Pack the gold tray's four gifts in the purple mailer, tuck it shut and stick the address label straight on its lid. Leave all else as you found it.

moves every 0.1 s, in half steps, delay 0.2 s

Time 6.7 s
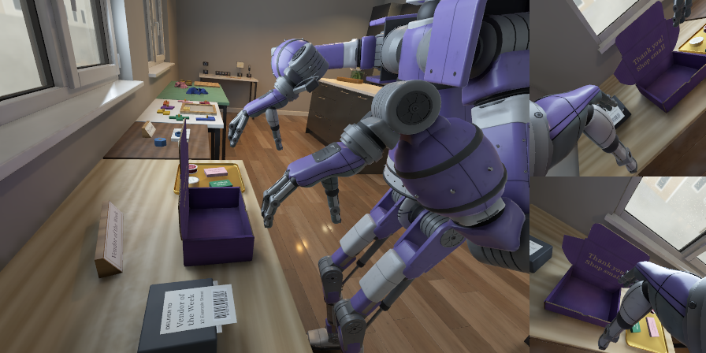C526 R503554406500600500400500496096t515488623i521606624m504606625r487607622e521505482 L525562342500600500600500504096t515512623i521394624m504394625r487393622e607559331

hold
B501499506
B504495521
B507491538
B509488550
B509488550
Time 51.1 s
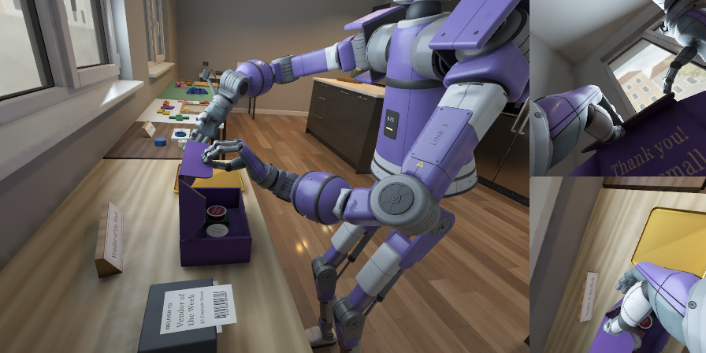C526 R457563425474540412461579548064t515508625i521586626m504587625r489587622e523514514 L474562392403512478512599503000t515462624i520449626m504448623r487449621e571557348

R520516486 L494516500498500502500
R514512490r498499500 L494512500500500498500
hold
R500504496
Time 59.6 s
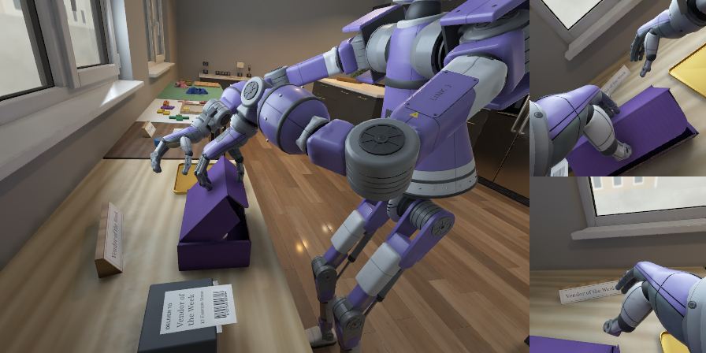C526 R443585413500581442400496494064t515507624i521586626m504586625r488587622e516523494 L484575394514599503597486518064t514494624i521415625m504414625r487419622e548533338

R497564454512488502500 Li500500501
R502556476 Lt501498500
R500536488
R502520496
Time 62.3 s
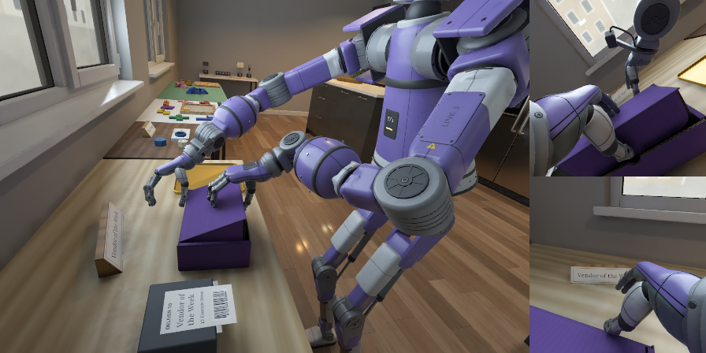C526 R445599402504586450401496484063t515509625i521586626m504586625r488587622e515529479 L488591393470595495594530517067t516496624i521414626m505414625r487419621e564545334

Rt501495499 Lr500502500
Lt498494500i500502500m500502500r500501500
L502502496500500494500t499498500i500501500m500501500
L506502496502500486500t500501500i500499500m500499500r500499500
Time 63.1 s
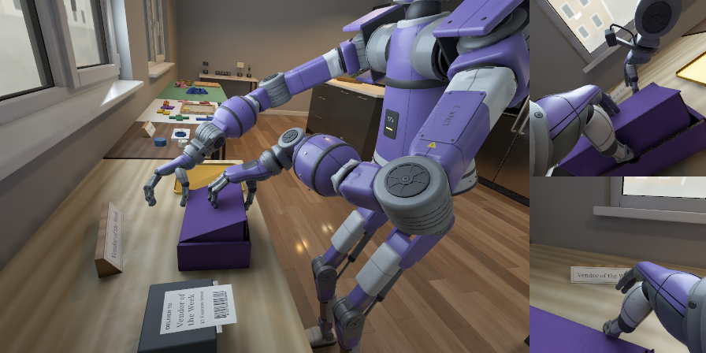C526 R445599402504586450401496484066t516505624i521586626m504586625r488587622e515528479 L489590393478597496596522517071t515498624i521412625m505411625r487417622e563544334

R491440542506500500500 L508520498506500468500t500501500m500501500
R501442558510498498500 L504522500504500476500
R509454558510498496500 L502516500504500486500m500503500
R511466548510498496500t500501500 L502508500502500494500
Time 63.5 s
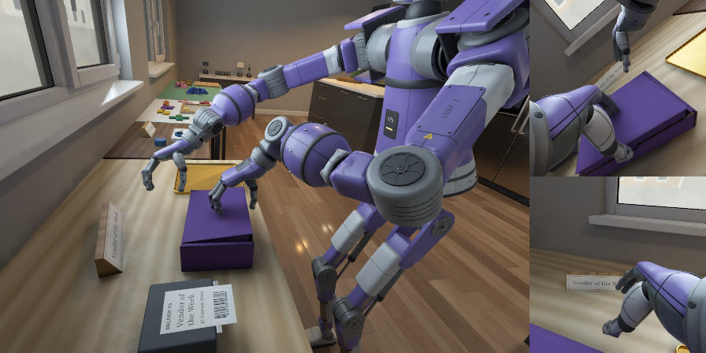C526 R443589408504587452401496485066t515506625i521586626m504586625r488587622e513522486 L493593393504600500598496517073t515497624i521411625m504409625r487415622e558541334

R506482526 Lm500500501
R500492510502500500500 Lm500499500
R500500500 Li500504501
Lm500499500
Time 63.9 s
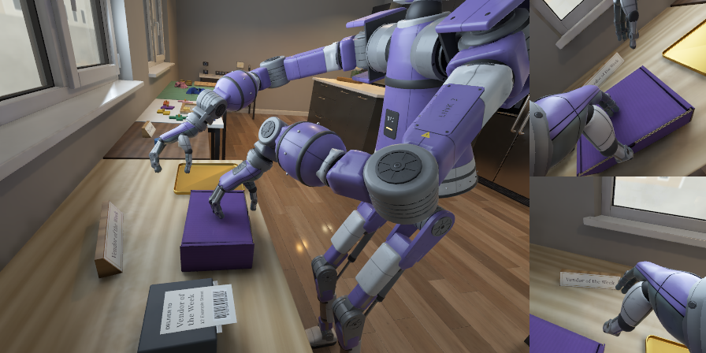C526 R445581418506590458401499484064t515507625i521586626m504586625r488587622e514515496 L493594393510600502598490517072t515497624i521409625m504411625r487415622e558541335

Li500504501
Li500505500
R504498502502500500500t500503500i500497500m500495500r500496500 L502498500t500495500i500504500m500505500r500505500
R514488510510498498500 L502486500t500489500i500508499m500510500r500510500
R528476520518498496500t500503500i500497500m500495500r500495500 L502470494500500502500t500487500i500511500m500512500r500512500
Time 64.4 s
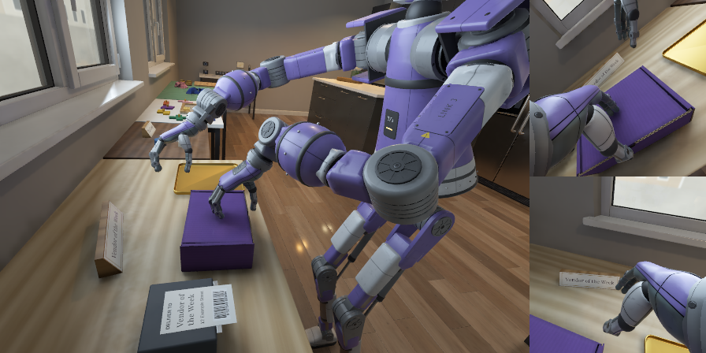C526 R445581418506590458401499484064t515507625i521586626m504586625r488587622e514515496 L493594393510600502598490517072t515497624i521411626m504410625r487415622e558541335

R546462531526496494500t500503500i500496500m500495500r500495500 L504458482498500508500t500488500i500512500m500512500r500507500
R559454537534496492500t500503500i500496500m500495500r500495500e500448532 L509460464496500516500t500489500i500512500m500511500r500505500
R559452539536496491500t500503500i500496500m500495500r500495500e498446524 L515474442494498526500t500491500i500505500m500505500r500503500
R553460535532496492500t500504500i500495500m500495500r500495500e500458516 L521490428492498534500t500497500i500505500m500504500
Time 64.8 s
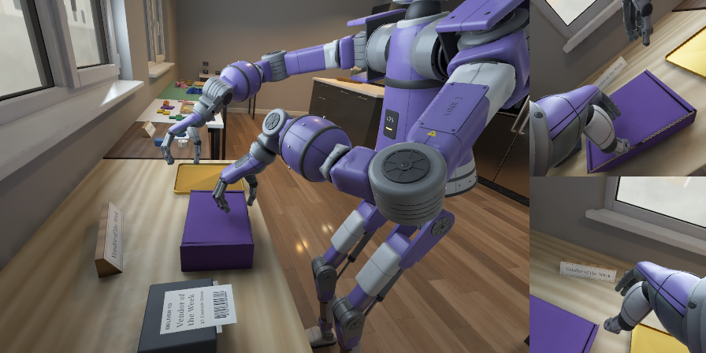C526 R452575424509596472402505483054t515511625i521581626m504579625r488580622e514511501 L494588391506600501598494517043t515483624i521424626m504425625r487427622e558539333

R538472525524496494500t500504500i500495500m500495500r500494500 L525496420493498538500t500501500i500501500m499500500
R522482514514498496500t500504500i500494500m500495500r500494500 L527496420493498538500t500497499i500504499m500502500
R508494506506498496500t500505500i500494500m500495500r500494500 L525498420493498538500t500499500i500501500m500501500e581480445
Rt500505500i500494500m500495500r500494500 L523496418493498538500t500497500i500502500e577476453
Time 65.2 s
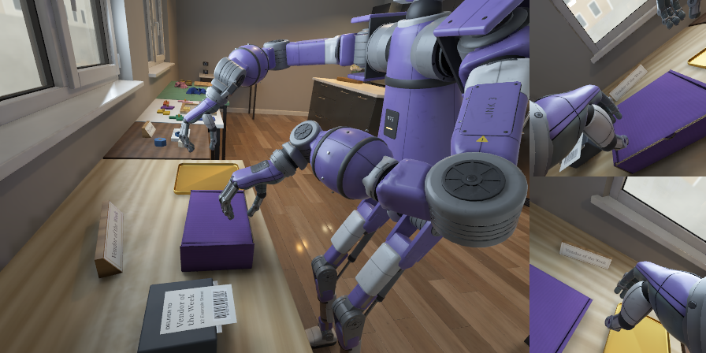C526 R462567431514599493402512482044t515515625i521575626m504573625r488573622e514502505 L498585374480598495596520518033t515478624i521430625m504430625r487430622e572537320

Rt500505500i500493500m500495500r500494500 L523498418493498538500t501491498i500505499m500502499e577476461
Rt500506500i500493500m500495500r500494499 L523500420491498540500t500500501i500499500m500500501e572478471
Rt500506500i500493500m500495500r500494499 L523504422491498540500t500503501m500499501e562482479
R502502500t500506500i500493500m500495500r500495500 L523514424493498538500i500497501e552490487
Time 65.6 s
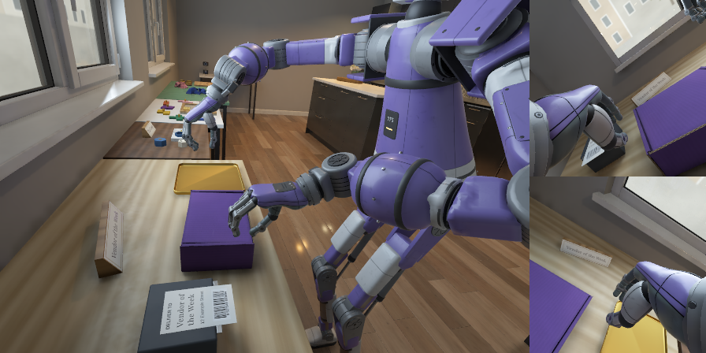C526 R463567431515599494403514482030t515521625i521567626m504566626r488566622e514501505 L502584357453588490586548518023t516471623i521434625m504432625r487430622e589532309

Rt500506500i500493500m500495500r500496500 L521530428493498538500e538506501
Rt500506500i500493500m500494500r500495500 L517544434491498538500e522524514
Rt500506500i500493500m500494500r500495500 L517554440491498538500e508538524
Rt500506499i500493499m500494499r500495500 L515552450494498534500e498542528
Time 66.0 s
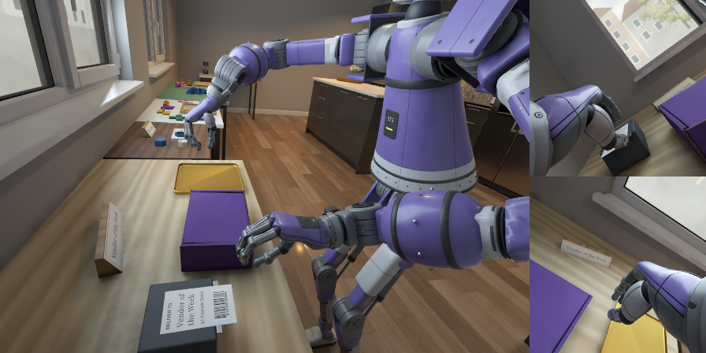C526 R463567431515599494403514482015t515529625i521558626m504560626r488559622e514501505 L506588340430570484568571515030t515476625i521431626m504430626r487430622e601530307

Rt500506500m500494500r500495500 L513540462496498526500
Rt500506500r500496500 L508524478496498516500
Rt500505500 L504510490498500508500
Rt499506499
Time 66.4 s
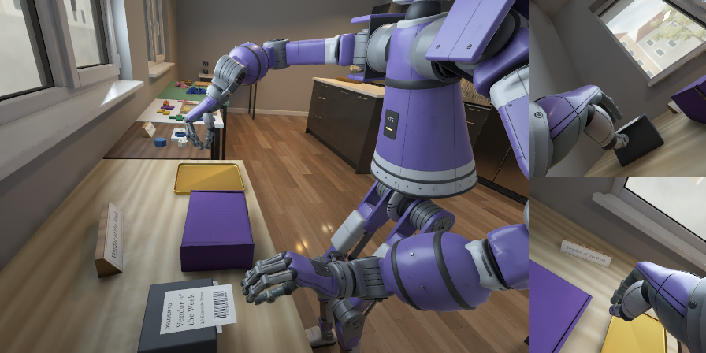C526 R463567431515599494403514482000t515536625i521551625m504552626r488553622e514501505 L508597330417552480551585512031t515476625i521431626m504430626r487430622e601538312

Rt500505498i500497499m500498499 L498500500
Rt501512496i500493498m500496498
Rt501507498i500495499m500498499
Rt500503499i500497499 L500500500
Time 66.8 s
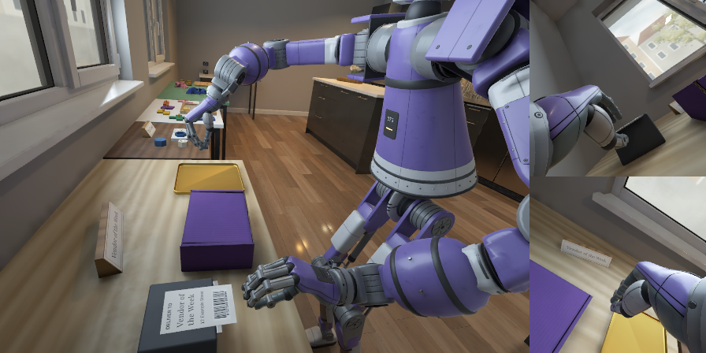C526 R463567431515599494403514482000t515540624i521551625m504550625r488551622e514501505 L508597329416550480549587512031t515476625i521431626m504430626r487430622e601539313

Rt500503499
Rm500500499
Rm500501500
Rm500501500
Rm500499500 L496500500t500494500i500505500m500505500r500504500
Ri500500499m500499500 L486500496t500493500i500506500m500506500r500505500
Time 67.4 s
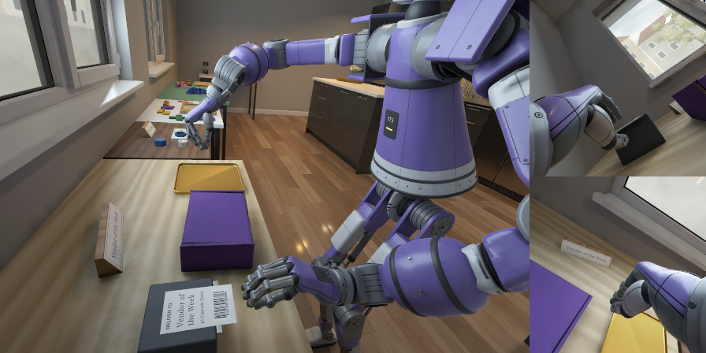C526 R463567431515599494403514482000t514540624i521549625m504549624r488551622e514501505 L508597329416550480549587512031t515476625i521431626m504430626r487430622e601539313

L474500492t500494500i500506500m500506500r500505500
Rt501504499 L462500491t500495500i500506500m500506500r500505500
L458500491t500495500i500506500m500506500r500505500
Ri500501500 L466500492t500495500i500506500m500506500r500505500
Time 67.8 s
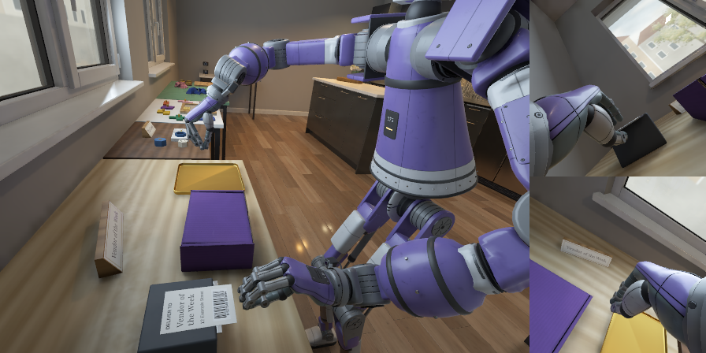C526 R463567431515599494403514482000t514539624i521549625m504549625r488551622e514501505 L504597328416550480549587512017t515469625i521437626m504437626r487435622e598540314

Rt500504498 L478500494t500494500i500507500m500506500r500505500
L488500496t500494499i500507499m500506499r500505500
Lt500494499i500506499m500506499r500506500
Lt500498499i500502499m500501499r500507500
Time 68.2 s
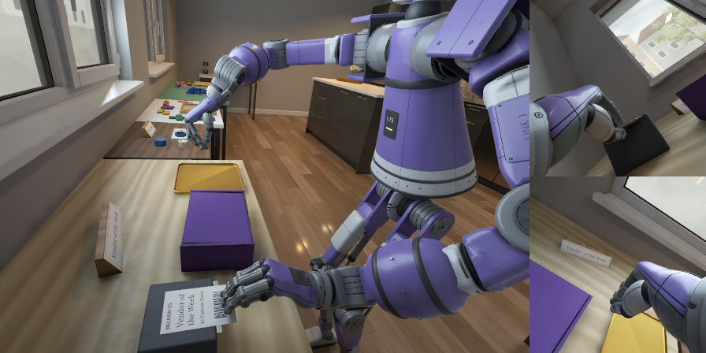C526 R463567431515599494403514482000t514539625i521548625m504549625r488551622e514501505 L498597327416550480549587512005t515464625i521444626m504444626r487441622e596541315

Rt501505499 Lt500494498i500504498m500501499r500508500
Lt501490496i500506497m500502498
Lt501488496i499507497m500504498r501503499
Li499507498r501504498
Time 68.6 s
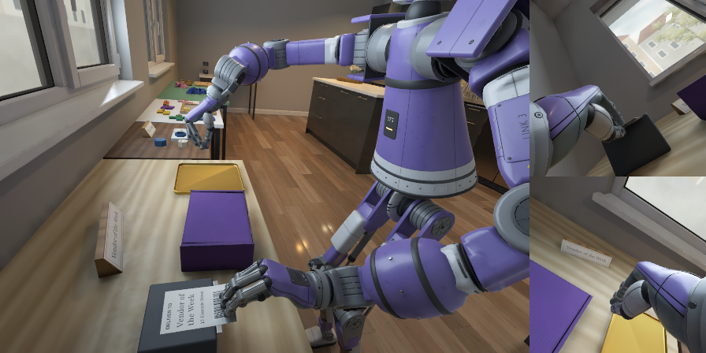C526 R463567431515599494403514482000t514539624i521548625m504549625r488551622e514501505 L497597326416550480549587512001t515462624i521447626m504446625r487448622e595541315

L502498502
L504486502
Rt500504498 L506470502
L512448504r501504498
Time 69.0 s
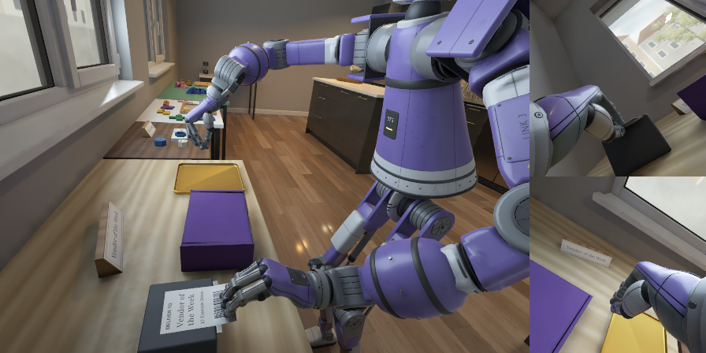C526 R463567431515599494403514482000t514539624i521548625m504549625r488551622e514501505 L497597326416550480548587511000t515460624i521447625m504447625r487449622e595541315

L514430506
L510420512
L506424528e510462476
L497444560
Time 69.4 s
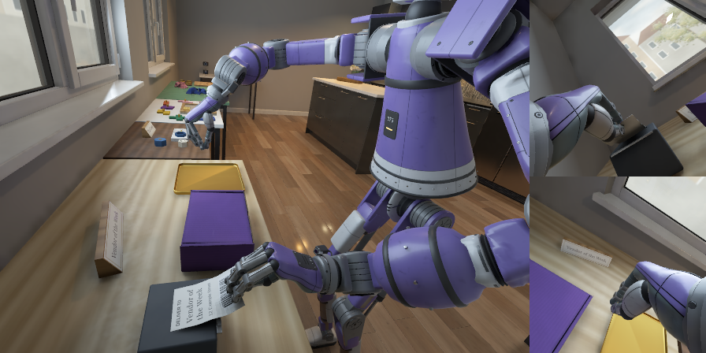C526 R463567431515599494403514482000t514539624i521548625m504549625r488551622e514501505 L500585327416550480549586512000t515459623i521448626m504447625r488453621e601533308

L485472586500502500500
L478488604500504500500
L476494610500504502500
L478496610500504502500t501492497i500508497e461552547
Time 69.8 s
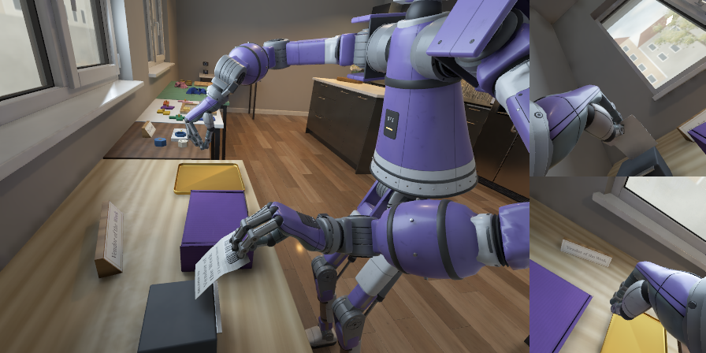C526 R463567431515599494403514482000t514539624i521548625m504549625r488551622e514501505 L499575339416551481549586512000t515459623i521448626m504447625r488453620e599533308

R500502496i501502500 L478496612500504500500e455550553
R500506484500496500500 L476496610500504500500e457548559
R500514466500492500500 L476498610500504500500e459548565
R499526436500484500500i500502500 L476498612500506500500e457546571
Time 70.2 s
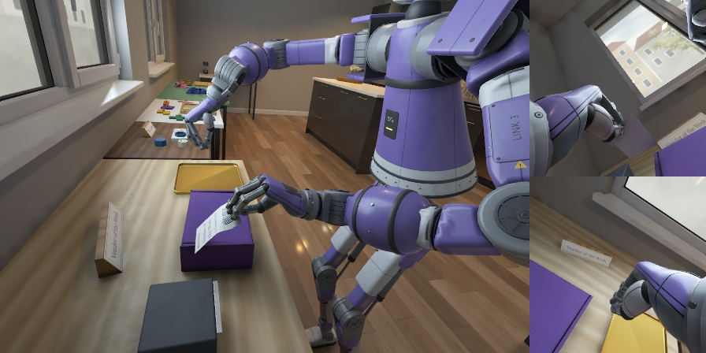C526 R463567431515599494403514481000t514539624i521548625m504549625r488551622e514501504 L493574366415550483549587510000t515459623i521448625m504447625r488453620e589547322

R499532422500480500500 L479498598e463536565
R499526430500482500500 L485496574
R501518452500488502500 L491496550500502500500
R502510478 L496500522
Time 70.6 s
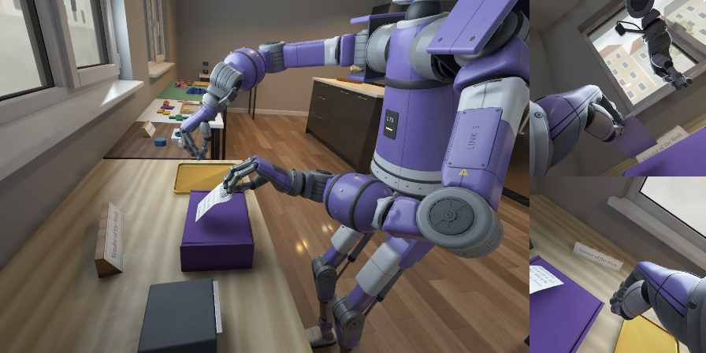C526 R463572419516599496405514471000t514539624i521548625m504549625r488551622e510504496 L489573386415550485549587509000t515459623i522448625m504447625r488453620e582554333

R500502494500498500500
R500500500
hold
L500500500
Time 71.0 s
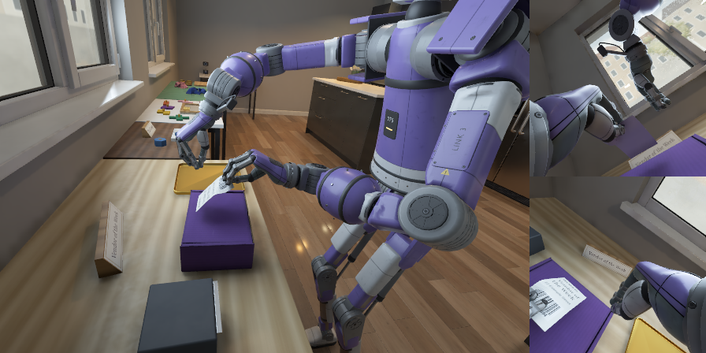C526 R463574413516599497407514466000t514539624i521548625m504549625r488551622e509506490 L487573393415550486549587508000t515459623i522448625m504447625r488453620e580556339

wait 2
L500508500
R500502498 L500518500498498500500
R504508486 L502530500
R510516472 L504538502498498500500
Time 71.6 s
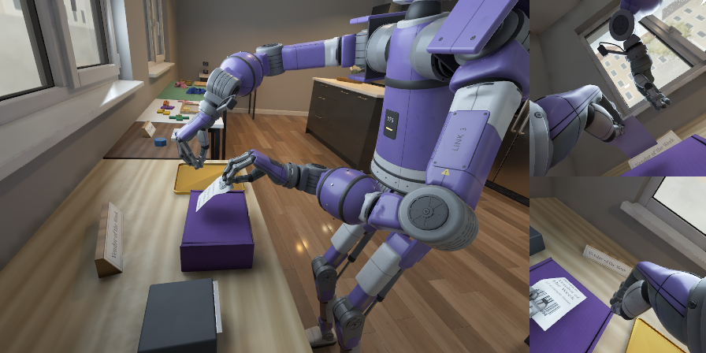C526 R463574413516599497407514466000t514539624i521548625m504549625r488551622e509506490 L487573393415550486549587508000t515459623i522448625m504447625r488453620e580556339

R515528452e493514460 L508542502
R521538436e493520444 L514542502
R523544428e497528436 L520544504500500498500
R523546430e501530436 L522542504
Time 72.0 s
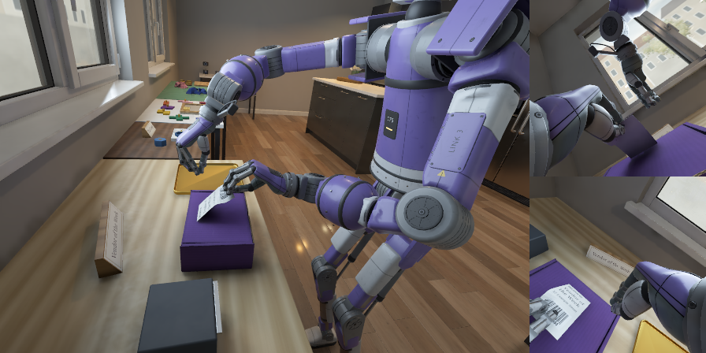C526 R465578407516599497407514466000t514539624i521548625m504549625r488551622e508508485 L488581393415550484549587507000t515459623i522448625m504447625r488453620e581558341

R519548442 L518538502500500496500
R513544458 L512530502500500494500
R508542474 L506518502
R504534488 L502508500502500498500
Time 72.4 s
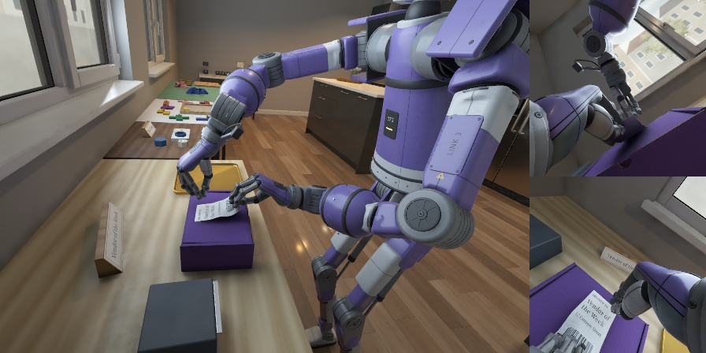C526 R470589392517599497407515466000t514539624i521548625m504549625r488551622e508516469 L493591394416551484551586507000t515459623i522448625m504447625r488453620e584560344

R500524496 L500502500
R500514498 Li499508497m501502500
R500508500
hold
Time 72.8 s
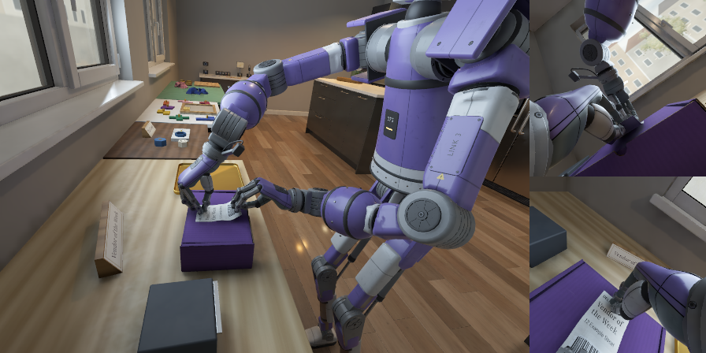C526 R471595389516599497407514466000t514539624i521548625m504548624r488551622e509519466 L493592394417553484552585508000t515459624i522448625m504447625r488453621e584560344

hold
L496496500500500498500t501496499i499504499m500501500
L494492500500500494500t499500500i500499500m499500500
R502508502 L492490498502500486500t500501500m500499500r500499500
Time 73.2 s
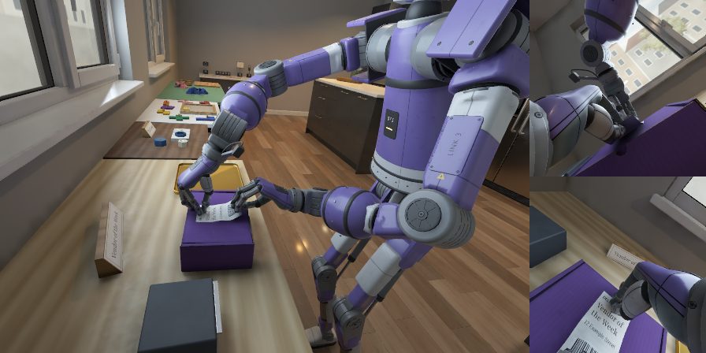C526 R470595389516599497407514466000t514538624i521547625m504548624r488551621e509519466 L493592394417553484552585508000t516459624i522448625m505447625r488453621e584560344

Rt500504499 L490490496504500478500t500502500i500498500m500498500r500498500e492490484
L490492496506498472500t500502500i500498500m500497500r500497500e490490484
L490494498506498468500t500503500i500497500m500497500r500496500
Rm500502501 L492496498506500466500t499509500i500491500m500492500r500488501
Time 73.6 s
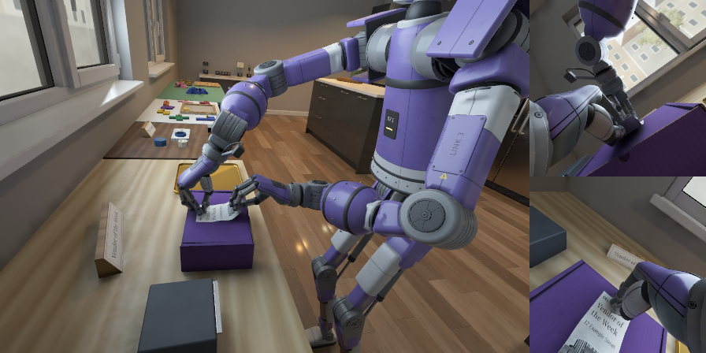C526 R470595389516599497407514466000t514538624i521547625m504547624r488551621e509519466 L492591394424563485562577510000t516461624i521447626m504446625r488451621e583559341

L490496498507500464500t499510500i500492500r500490500
L492498498507500464500t499509500r500491501
L494498498506500466500t499506500
L498496500506500470500e474488494
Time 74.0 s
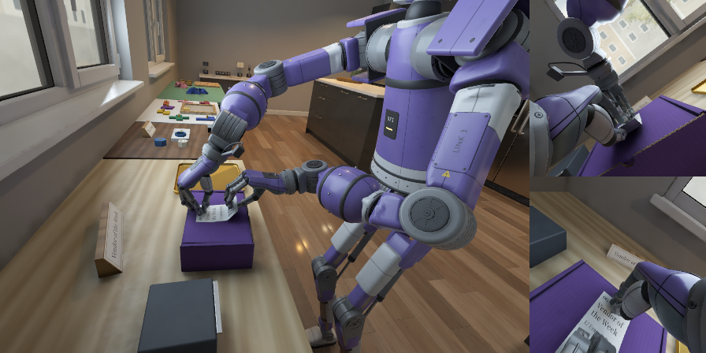C526 R470595389516599497407514466000t514538624i521547624m504547624r488550621e509519466 L491591394443581488580558514017t516470624i521438625m504438625r488440621e580557340

L504498500506500472500
R502508502 L512498502504500480500t499501501
Ri501504500 L520494504502500488500
R500508502500500500500i501505501 L524492506
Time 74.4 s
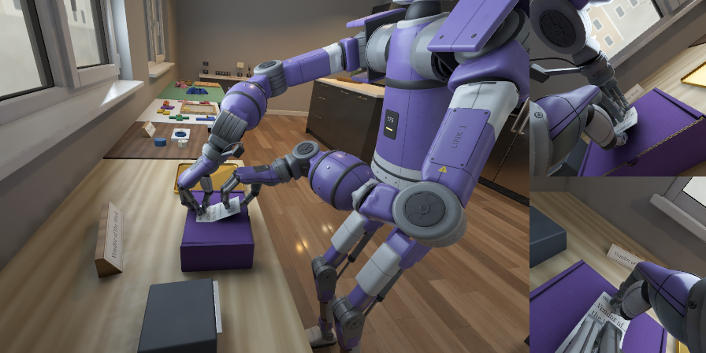C526 R470595389516599497407514466000t514538624i521547624m504547623r488550621e509519466 L491591394460591491590541515019t516472624i521438626m504437626r488437622e576555339

Rt501504498i501505501 L522494504500498496500t500499500
L514498502t500496500
Ri501505501 L508498502
Ri501506501 Lt500497500
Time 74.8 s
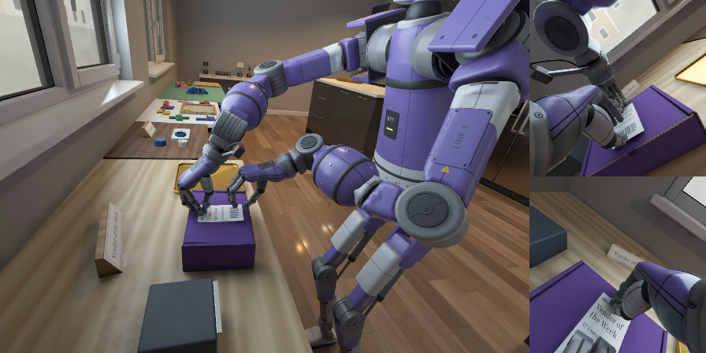C526 R471595389516599496407514466000t513537624i521546624m504547623r488550621e509519466 L497589395466594492592535516020t515472625i521438626m504437626r488437622e577555339

Ri501506501
Rt500504499i501506501
Ri501506501
hold
hold
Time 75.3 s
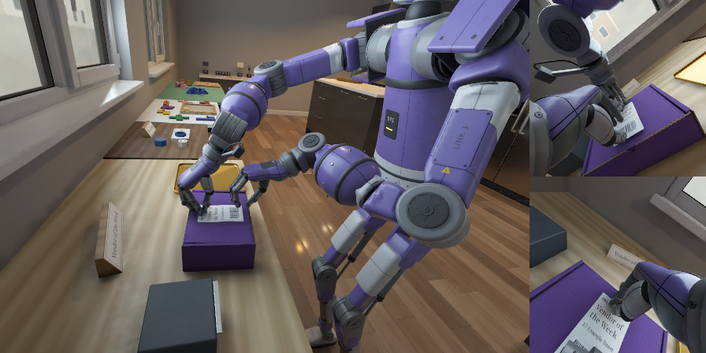C526 R470595389516599496407514466000t513537624i521546624m504547623r488550621e509519466 L497589395466594492592535516016t515469625i521438626m504437626r488437622e578556338

L512494488502502500500
R498508502 L524488472
R496508502 L531480448502502498500e531472442
R494508500 L531472428504502496500e535456423
R494504500 L519466410504502496500e535444415
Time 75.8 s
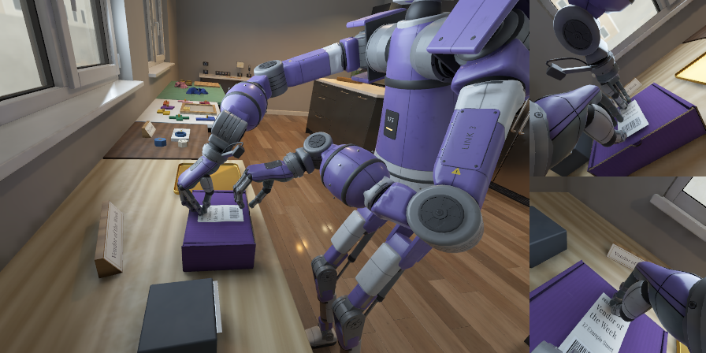C526 R470596388516599496407514466000t513537624i521545624m504546623r488550621e509519466 L501587391466594493593534516016t515469625i521438626m504437626r488437622e580555335

R500500502500502500500 L505464402502502494500e531436420
R506496504 L497460400500500494500e527428428
R512494504i501506501 L495458400500500494500
R514500504i501504501 L497464408502500492500
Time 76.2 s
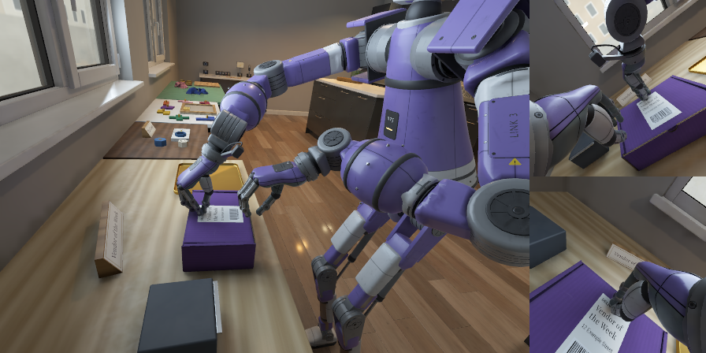C526 R470595388516599496407514467000t513537623i521547625m504548624r488551621e509519466 L504580371470595495594531515016t515469625i521438626m504437626r488437622e587543318

R514508502i501504500 L499468422502500494500
R512510502i501503500 L499480446
R514510502 L498490472500500498500
R522510504t501503499 L498498490
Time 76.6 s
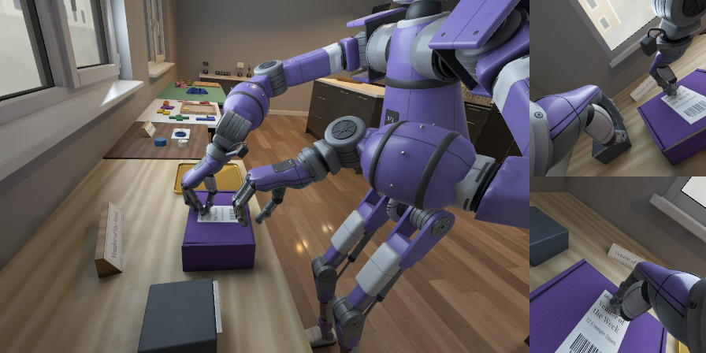C526 R473595389515599496407513467000t513538623i522548625m504548624r488551622e510519468 L504572352474596496595527515016t515469625i521438626m504437626r488437622e594526305

R530510506e500502510 L500500496
R536510507i500503500e500502514
R538510509i500503500e502506514 L500500500
R540510509t501504499i500503500e504508514
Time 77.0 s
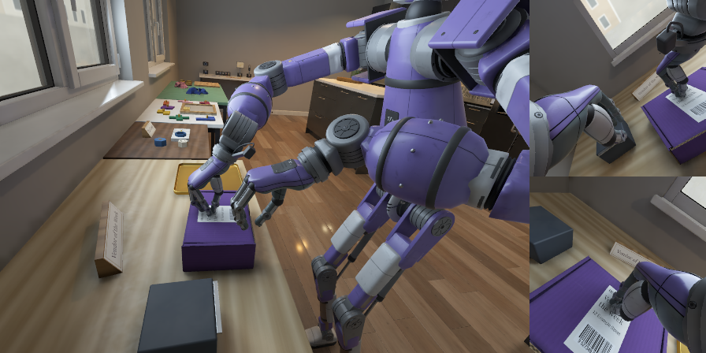C526 R478595390515599496407513467000t514538623i522548625m504548624r488551621e510519470 L504572351474597496595526515016t515469625i521438626m504437626r488437622e595525304

R540510507e504508512
R540510507
R540510507
R538510507
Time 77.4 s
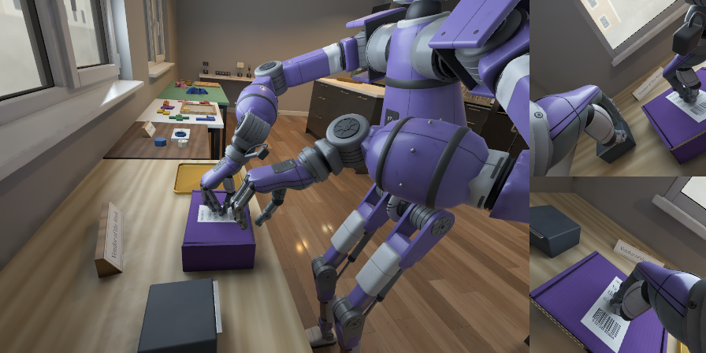C526 R485596391515599496407513467000t514539623i521548625m504548624r488551621e510520472 L504572351474597496595526515016t515469625i521438626m504437626r488437622e595525304

R538510507
R538510509
R538510507
R530510508
